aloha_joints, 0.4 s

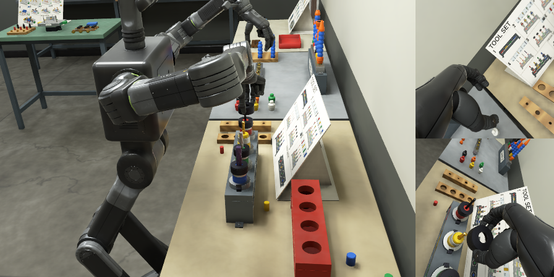R joints 113 31 -100 123 96 -46 20, 314 33 274, 0 0 -100, 25 97 0, 42, tips 15 18 124, 24 76 126, 6 75 125, -10 42 56, -22 41 51. L joints 146 99 -111 113 98 -88 -3, 332 450 342, 0 0 -100, -94 34 0, 57, tips 15 -11 124, 24 -83 126, 6 -83 125, -10 -40 66, -22 -40 59. Torso joints 376. Base. Camera 410 -1243 832, -16 87 -46, 99 14 -7
[2.544, 1.736, -1.934, 1.966, 1.711, -1.532, -0.045, 0.59, 0.015, -0.011, 0.124, 0.024, -0.083, 0.126, 0.006, -0.083, 0.125, -0.010, -0.040, 0.066, -0.022, -0.040, 0.059, 1.976, 0.537, -1.740, 2.154, 1.676, -0.803, 0.345, 0.44, 0.015, 0.018, 0.124, 0.024, 0.076, 0.126, 0.006, 0.075, 0.125, -0.010, 0.042, 0.056, -0.022, 0.041, 0.051, 0.376, 0.000, 0.000, 0.000]

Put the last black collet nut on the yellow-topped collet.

[2.544, 1.736, -1.933, 1.968, 1.711, -1.532, -0.042, 0.59, 0.015, -0.011, 0.124, 0.024, -0.083, 0.126, 0.006, -0.083, 0.125, -0.010, -0.040, 0.066, -0.022, -0.040, 0.059, 1.913, 0.469, -1.761, 2.156, 1.591, -0.761, 0.357, 0.29, 0.016, 0.034, 0.122, 0.023, 0.067, 0.124, 0.006, 0.067, 0.124, -0.011, 0.042, 0.057, -0.021, 0.041, 0.052, 0.376, 0.000, 0.000, 0.000]
